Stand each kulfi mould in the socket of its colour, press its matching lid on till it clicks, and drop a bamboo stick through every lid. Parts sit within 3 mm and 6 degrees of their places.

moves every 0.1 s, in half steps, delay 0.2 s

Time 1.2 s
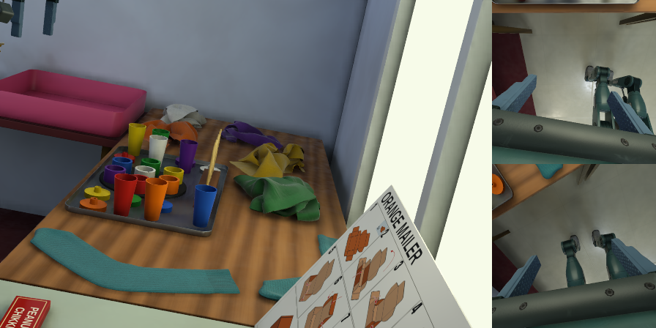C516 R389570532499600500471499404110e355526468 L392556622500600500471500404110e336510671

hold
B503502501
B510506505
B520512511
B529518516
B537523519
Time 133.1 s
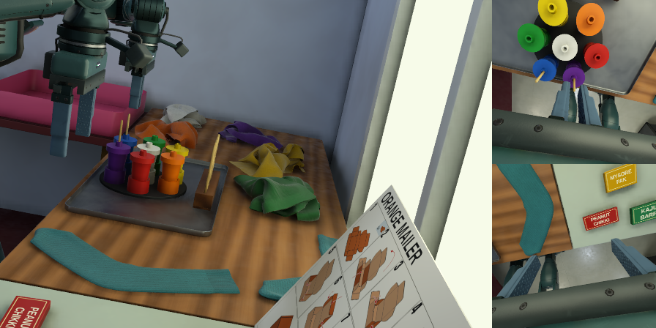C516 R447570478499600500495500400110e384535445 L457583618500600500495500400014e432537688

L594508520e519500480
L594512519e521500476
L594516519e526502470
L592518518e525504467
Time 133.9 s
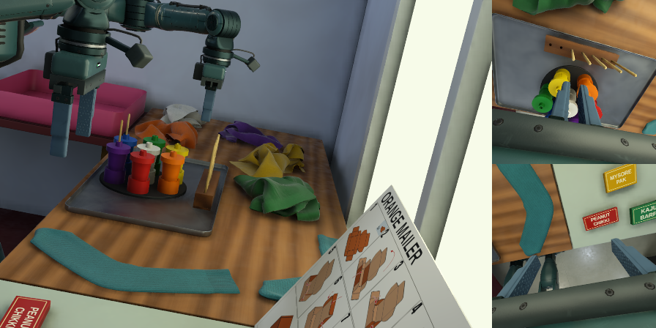C516 R448570478499600500495500400110e384535445 L496587625499600500495500400014e441538675

L512508503
hold
hold
L500512500502500501500
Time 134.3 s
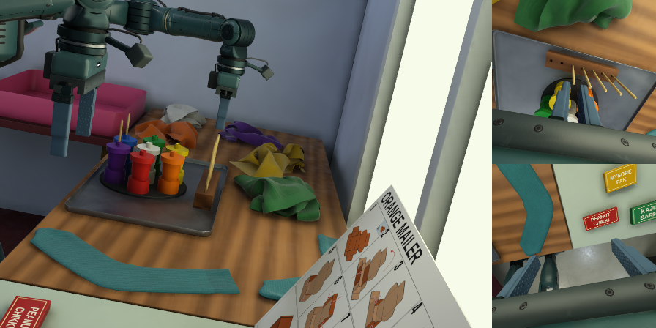C516 R448570478499600500495500400110e384535445 L502589627500600501495501400014e442538673

L500524500506500502500
L500532500
L502532501503500499500
L501524503
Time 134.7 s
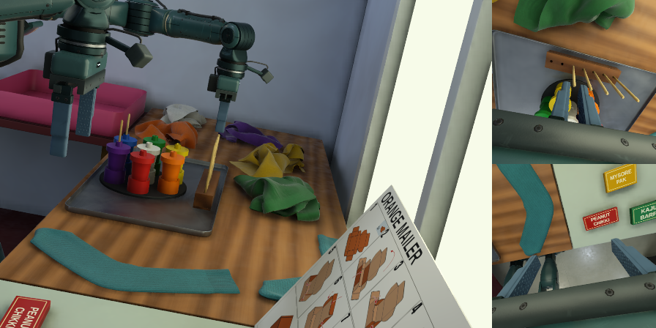C516 R448570478499600500495500400110e384535445 L501593626499600503495503400014e443540672

L499514502
L500506500
hold
hold
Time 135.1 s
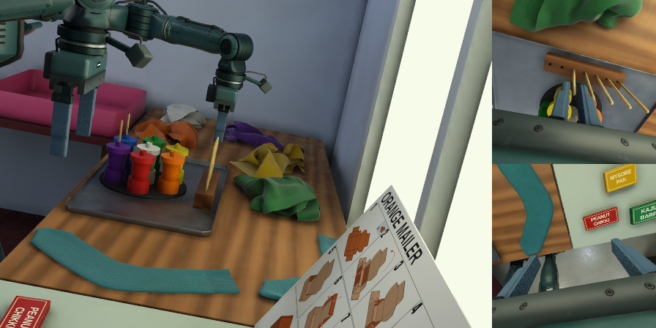C516 R448570478499600500495500400110e384535445 L502597627499600503495503400014e443542672

hold
L500500500500500500486
hold
hold
hold
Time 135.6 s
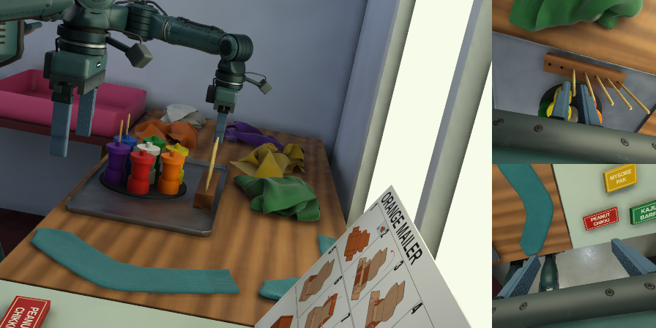C516 R448570478499600500495500400110e384535445 L502597627500600503495503400005e443542672

hold
hold
L500490500
L500472500
L499448497
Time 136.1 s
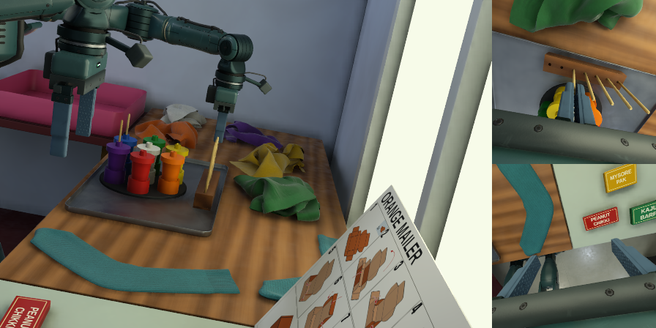C516 R448570478499600500495500400110e384535445 L502597627499600503495503400004e443541672

L499424497
L483414504e493460512
L456420516499500502500e479460534
L432434527497500501500
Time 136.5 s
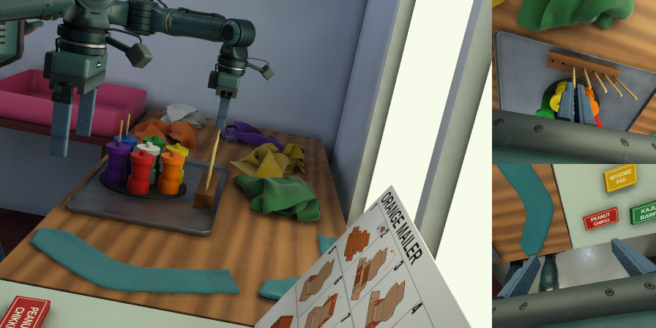C516 R448570478499600500495500400110e384535445 L501584626500600503495503400004e443535673

L419452533497500501500
L412464534497500501500
L408476537497500501500
L411486536497500501500
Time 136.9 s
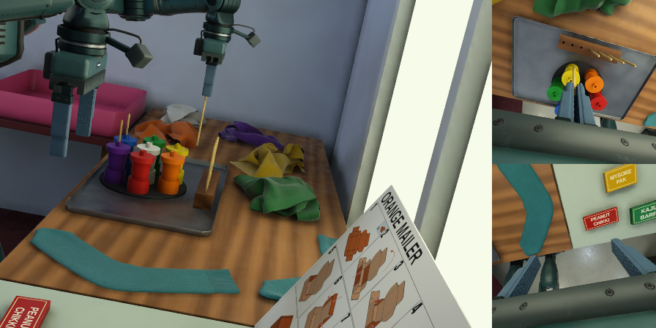C516 R448570478499600500495500400110e384535445 L486571633500600502495502400004e433531687

L419498531497500501500
L440508524
L466516514
L485516504
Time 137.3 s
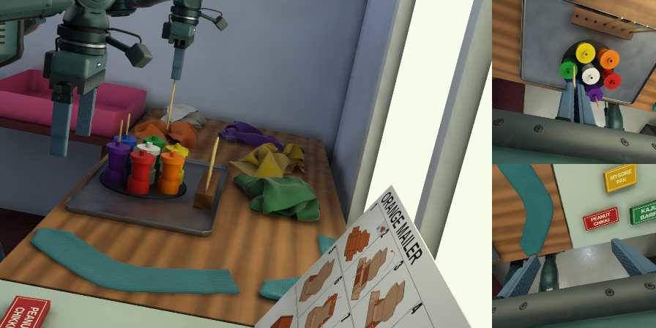C516 R447570478499600500495500400110e384535445 L467568640501600500495500400004e420533698

hold
hold
hold
L503510503
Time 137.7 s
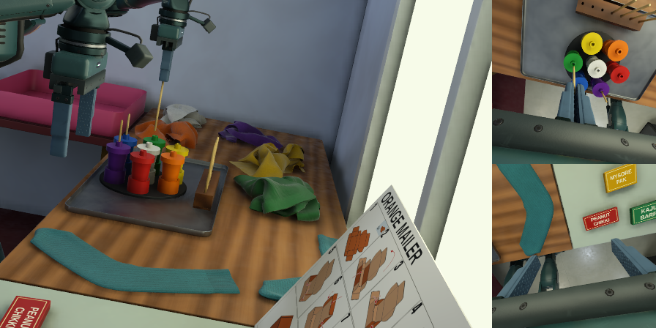C516 R448570478499600500495500400110e384535445 L464571641500600500495500400004e419533699

L507520505
L505530504
L500536500e494504504
L498554499
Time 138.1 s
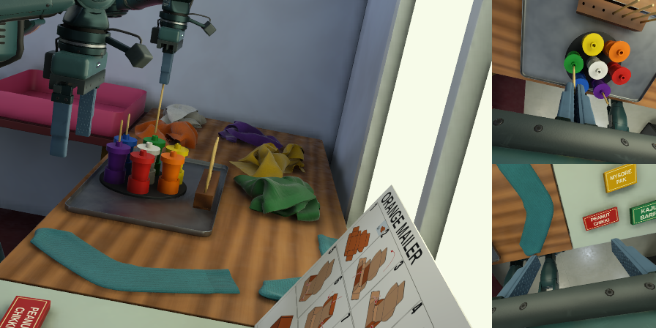C516 R448570478499600500495500400110e384535445 L465573642500600500495500400004e419535699

L500570500
L500580500
L498574499
L498552499
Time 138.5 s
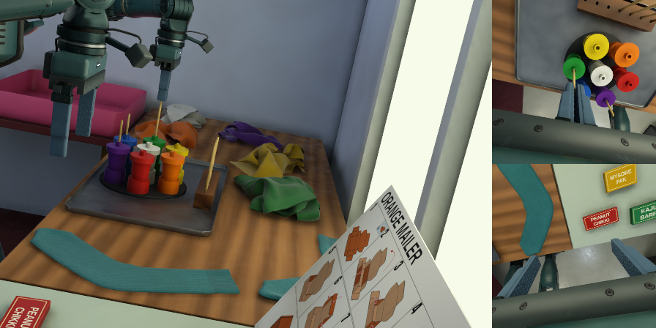C516 R448570478499600500495500400110e384535445 L465587641500600500495500400004e417539700

L500528500
L500512500
hold
hold
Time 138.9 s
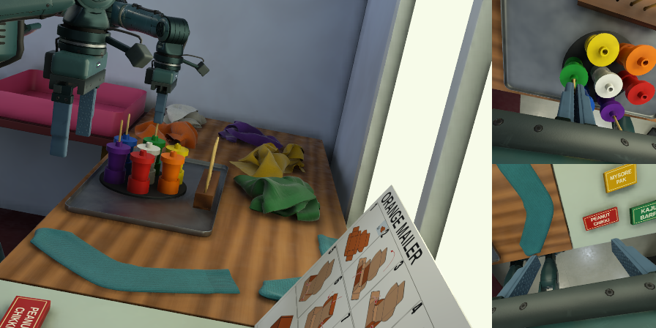C516 R447570478499600500495500400110e385535445 L465596641500600500495500400004e417541700

L502502501500500500510
L502498501
L500484500
L501464498
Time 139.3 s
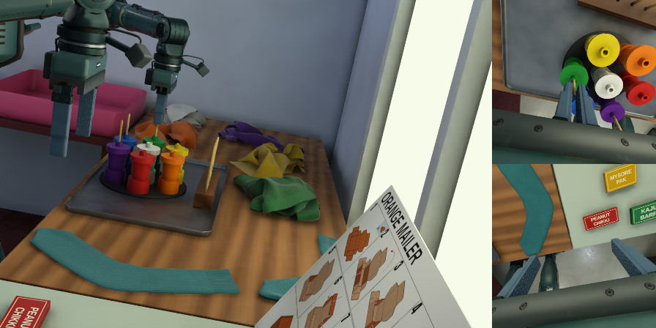C516 R448570478499600500495500400110e385535445 L465596641500600500495500400014e417541700

L506446496
L517438490
L542458472e543482471
L567486459e562490452
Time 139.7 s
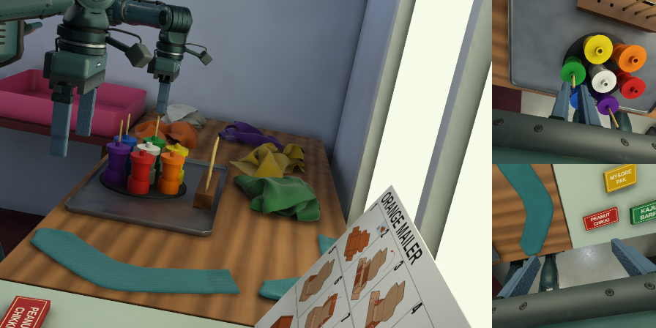C516 R447570478499600500495500400110e385535445 L467586640500600500495500400014e419538699

L579502453e566498443
L581508452e561502439
L579510453e555502437
L579512453e553500431
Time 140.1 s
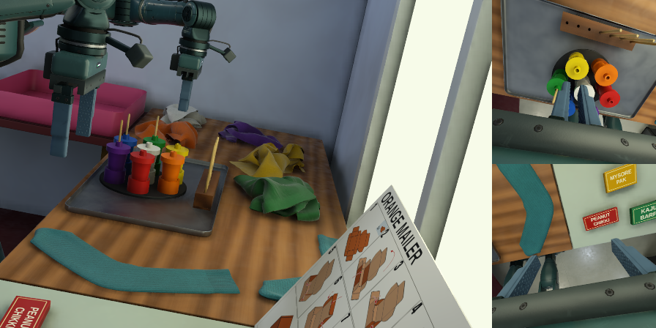C516 R448570478499600500495500400110e384535445 L483585631499600500495500400014e433537687

L570514458
L561516465
L541516476
L523514488
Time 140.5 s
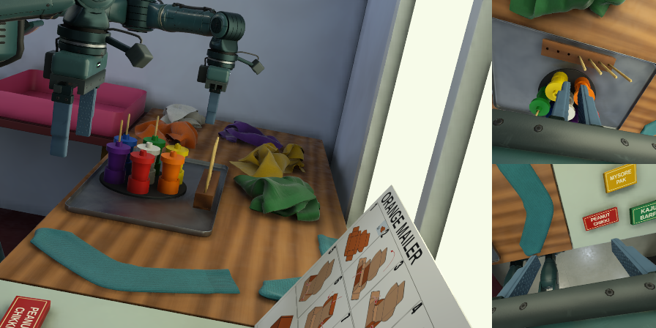C516 R448570478499600500495500400110e384535445 L498587621499600500495500400014e443538673

hold
L503504499
hold
L500500500
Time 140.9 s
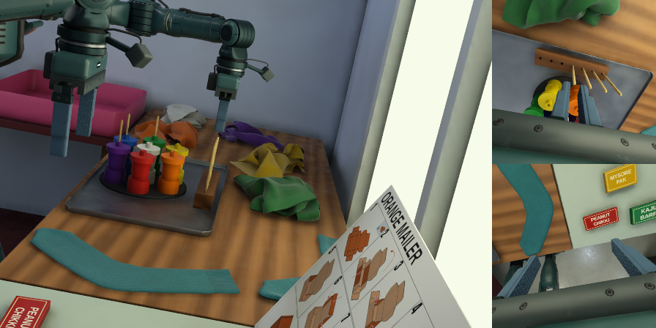C516 R448570478499600500495500400110e384535445 L501589620500600500495500400014e444539670

L500502500
L498510499502500501500
L499522497506500502500
L500530500
L500532500
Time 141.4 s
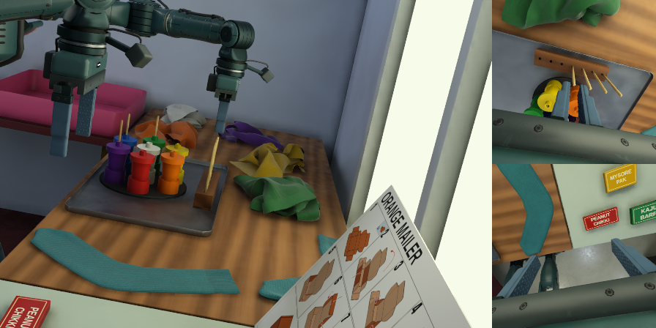C516 R447570478499600500495500400110e384535445 L501591619500600501495501400014e445539669

L499524502
L500514500
L500506500
hold
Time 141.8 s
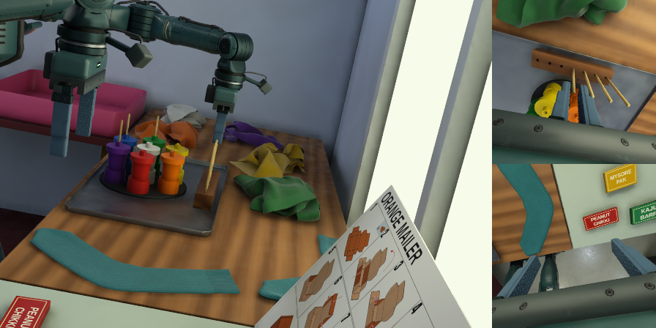C516 R448570478499600500495500400110e384535445 L501597619499600502495502400014e445542668

hold
L500500500500500500486
hold
hold
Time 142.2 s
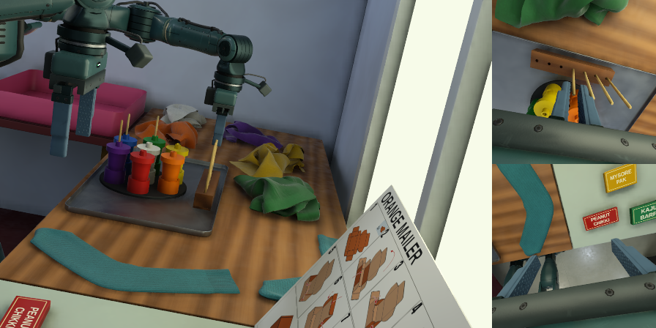C516 R448570478499600500495500400110e384535445 L501597619499600502495502400012e445542668

hold
L500498500
L501484498
L501464498
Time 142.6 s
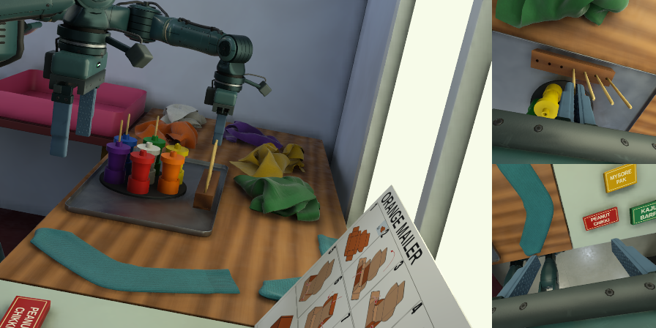C516 R448570478499600500495500400110e384535445 L501597620499600503495503400004e445542668

L496440498
Re500502500 L490424498e498460506
L467424501
L441434505500500500500
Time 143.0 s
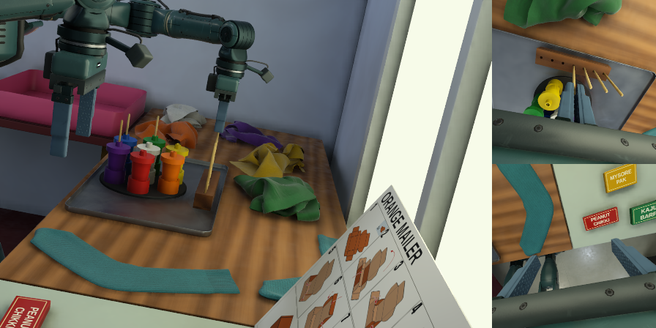C516 R448570478499600500495500400110e384535445 L500585619499600502495502400004e445536669

L424448509498500499500
L415462510
L409472509497500501500
L409478509
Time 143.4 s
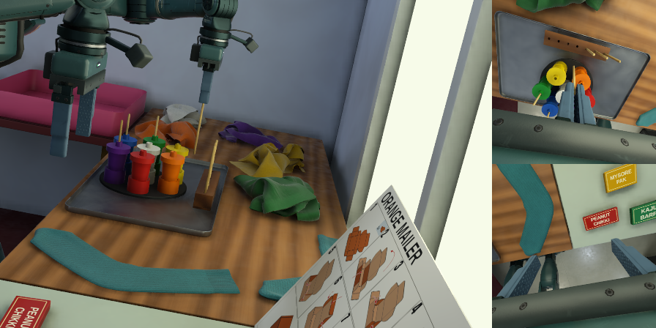C516 R448570478499600500495500400110e385535445 L485573621501600502495502400004e439532679

L415484510e468492539
L428492506497500501500e471494533
L450502505e480502522
L472506503499500502500e488502512
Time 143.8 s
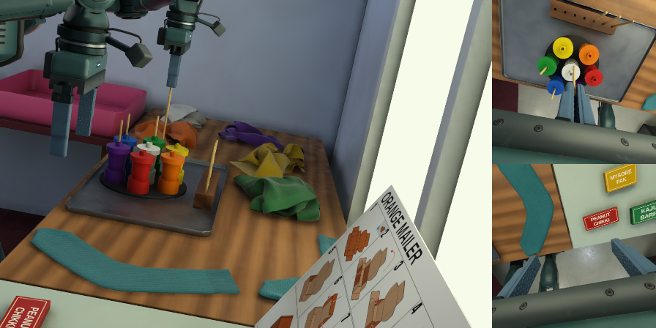C516 R448570478499600500495500400110e385535445 L467569623501600500495500400004e431531688

L488506502
hold
hold
L501508503
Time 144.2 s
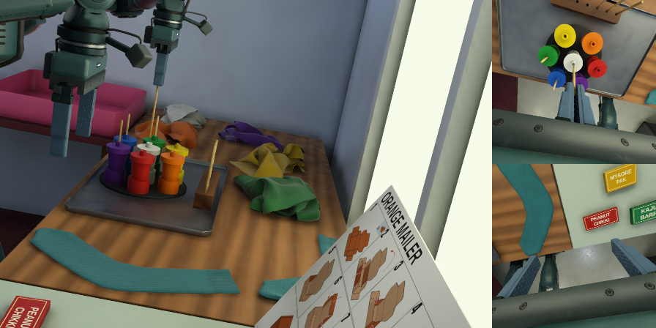C516 R448570478499600500495500400110e385535445 L463570623500600500495500400004e430531690

L503518503
L503526503
L502536501
L500556500
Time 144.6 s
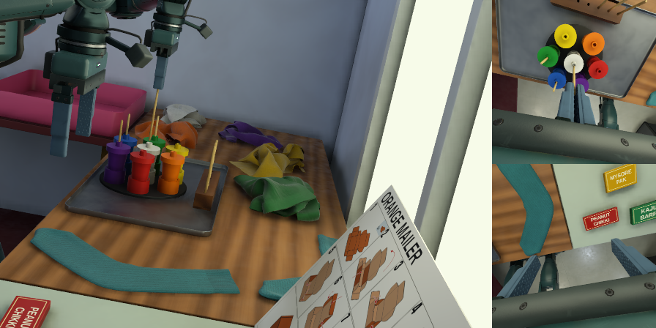C516 R448570478499600500495500400110e385535445 L463574624500600500495500400004e429533690

L498572499
L498578499
L501572498
L501552498
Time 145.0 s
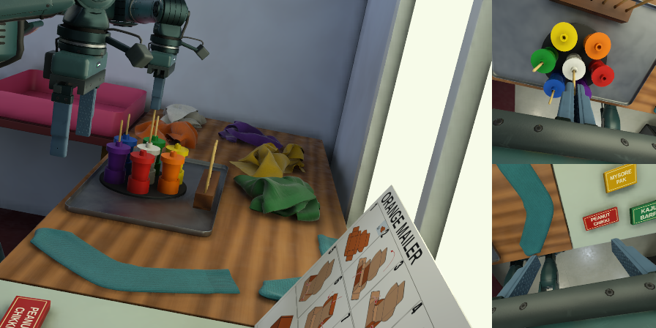C516 R448570478499600500495500400110e385535445 L463588623500600500495500400004e429539691

L500528500
L498512499
hold
L500500500
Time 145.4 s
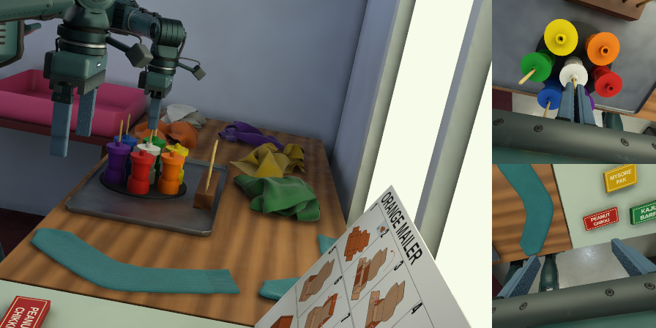C516 R448570478499600500495500400110e385535445 L463596623500600499495499400004e428542691

hold
L500500500500500500510
L500498500
L500494500
L500478500
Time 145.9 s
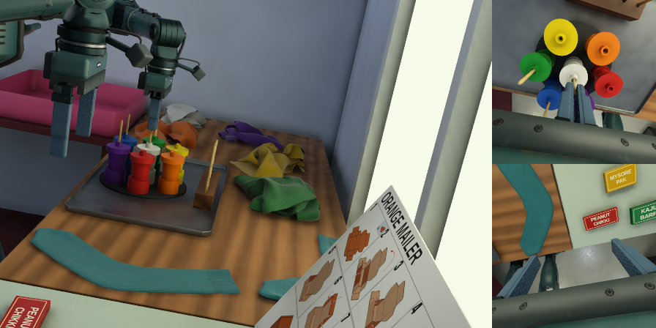C516 R448570478499600500495500400110e385535445 L463596623500600499495499400013e428542691

L503460499
L518442494e514470488
L538434488
L568456479
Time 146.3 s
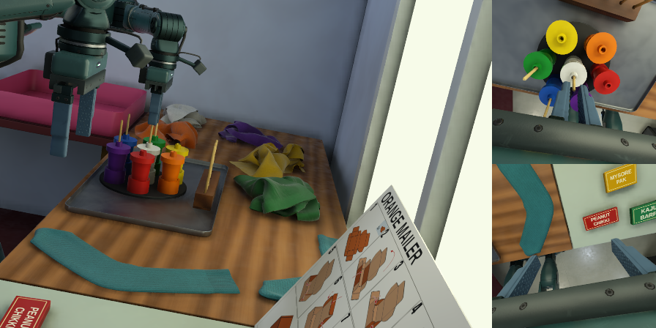C516 R447570478499600500495500400110e385535445 L463590623500600500495500400014e430539690

L592486474
L601508472
L601520472
L590528473
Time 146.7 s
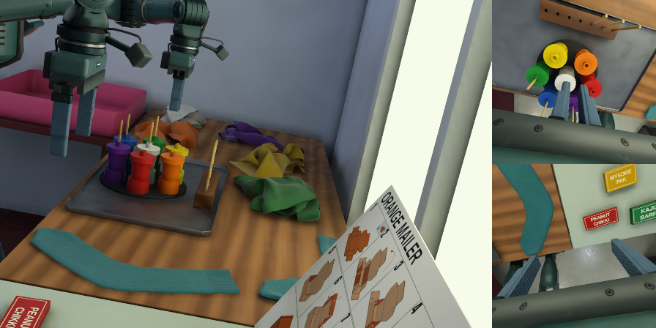C516 R448570478499600500495500400110e385535445 L480582618500600500495500400014e439537679

L577530478e528504445
L551526487
L528520495
L512512498
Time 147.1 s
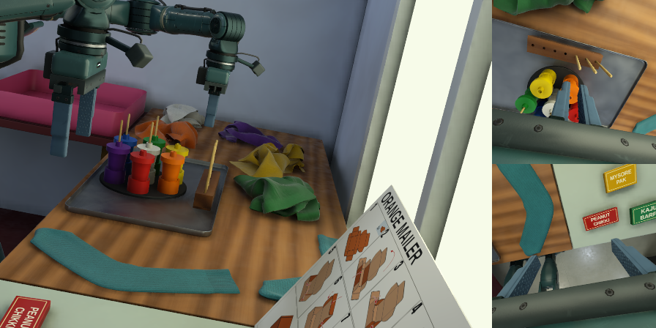C516 R448570478499600500495500400110e385535445 L498587613499600500495500400014e446538666

hold
hold
hold
L501512498504500502500
L501526498506500502500
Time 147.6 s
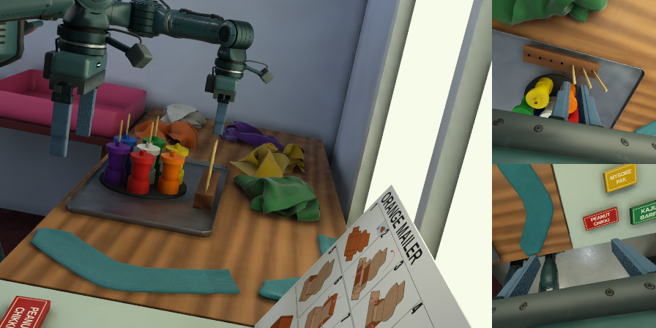C516 R447570478499600500495500400110e384535445 L500589612500600500495500400014e446538665

L501532498
L500530500503500499500
L499524502
L500516500
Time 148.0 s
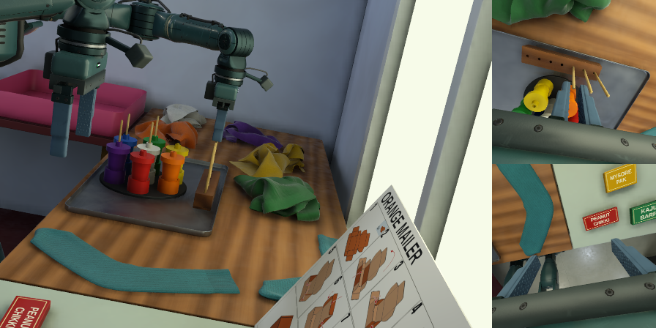C516 R448570478499600500495500400110e385535445 L501594612499600503495503400014e447541664

L500506500
hold
hold
hold
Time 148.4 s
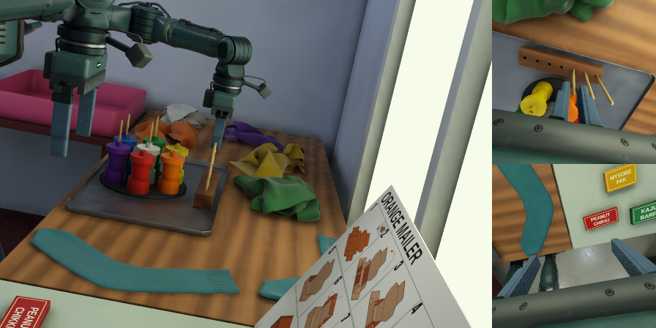C516 R448570478499600500495500400110e385535445 L500597612499600503495503400014e447542664

L500500500500500500486
hold
hold
hold
L500490500
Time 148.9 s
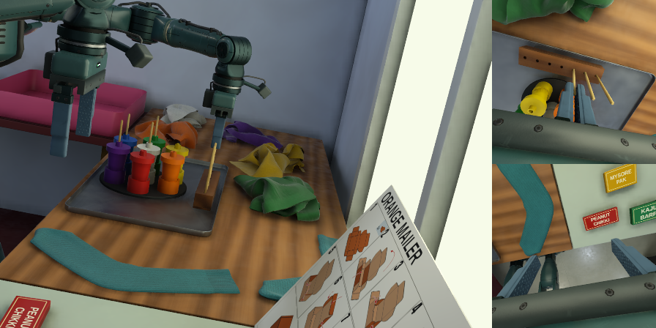C516 R448570478499600500495500400110e385535445 L500597612499600503495503400004e447542664

L501474498
L501450498
L499426497
L483416495e498460506
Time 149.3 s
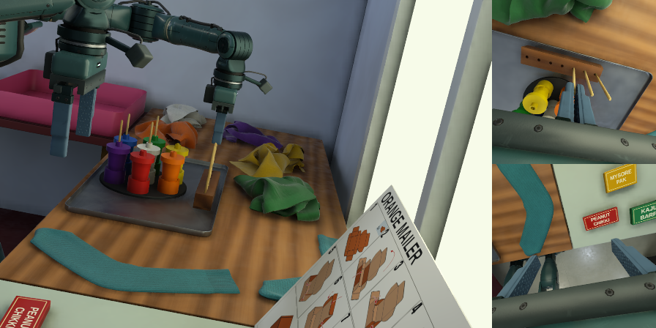C516 R448570478499600500495500400110e385535445 L501592612500600503495503400004e447540664

L458422491499500502500e490458519
L433438489497500501500
L415456485
L407468484497500501500
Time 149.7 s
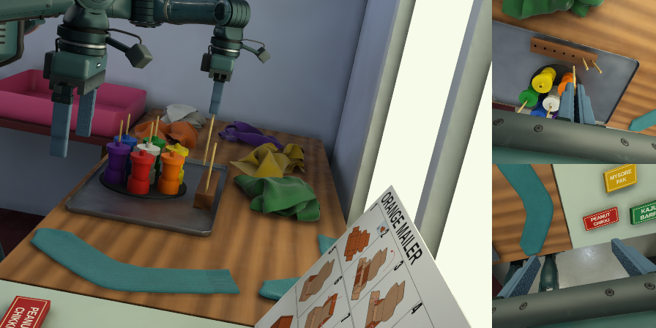C516 R447570478499600500495500400110e385535445 L492575610500600503495503400004e445532667

L405478483497500501500
L409486485497500501500
L417494486
L436500488
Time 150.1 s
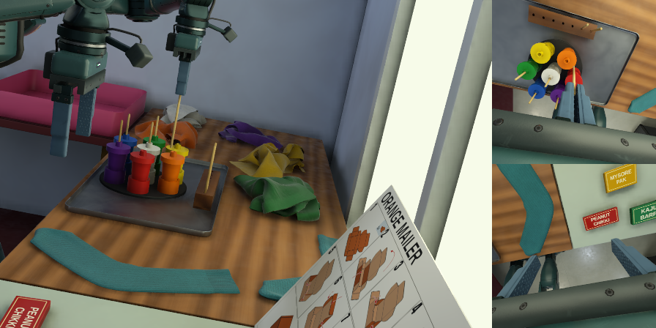C516 R448570478499600500495500400110e385535445 L472570607501600501495501400004e441531675

L460508492
L480508496
hold
hold
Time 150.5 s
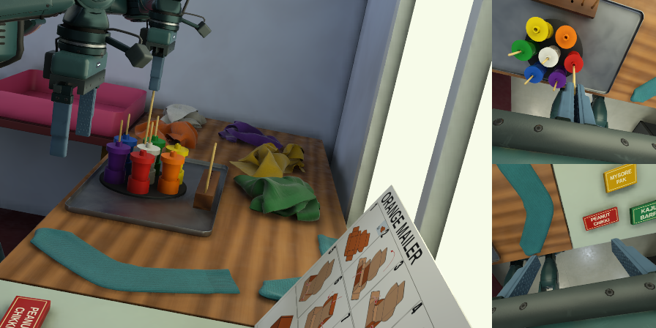C516 R448570478499600500495500400110e385535445 L462570605500600501495501400004e440531676

hold
L502510501
L504520500
L504528502e498506506
L502536501
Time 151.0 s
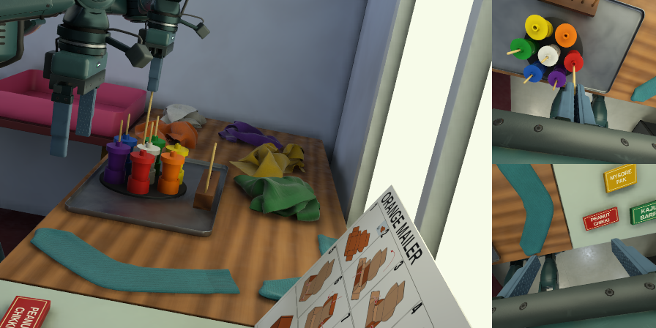C516 R448570478499600500495500400110e385535445 L462572605500600500495500400004e440532676

L500554500
L500572500
L500578500
L498574499
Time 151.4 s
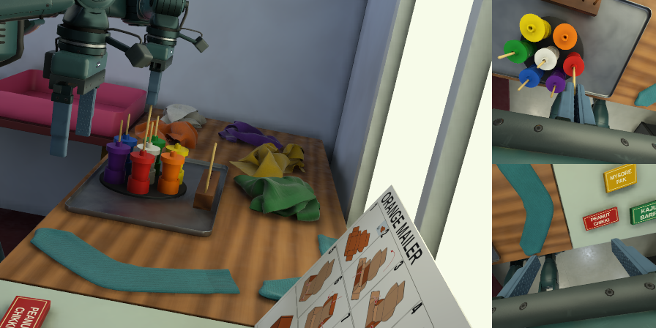C516 R447570478499600500495500400110e384535445 L462582605500600500495500400004e440537677

L498552499
L500530500
L500512500
hold
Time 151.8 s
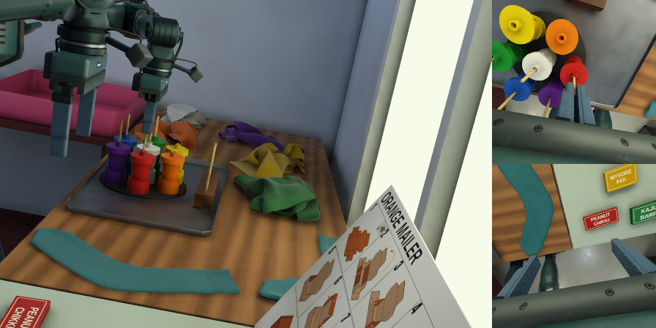C516 R448570478499600500495500400110e384535445 L462596605500600500495500400004e439543678

hold
L500500500500500500510
L500496500
L500482500
